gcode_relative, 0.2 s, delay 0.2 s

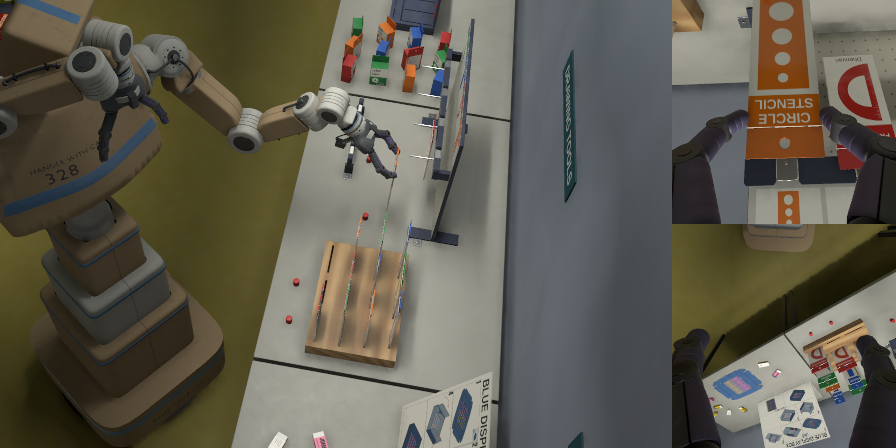R 253 49 538, 9 0 -100, 0 100 0, 126, tips 0 -74 146, 0 74 147. L 501 609 229, 57 42 -71, -59 81 0, 61, tips 0 39 146, 0 -38 147. Base. Camera 1207 -453 1729, -37 45 -82, 70 71 7

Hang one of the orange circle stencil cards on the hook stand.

T2 G91 G1 X10.8 Y7.5 Z7.2 A0.0 B0.0 C0.0 S45.8
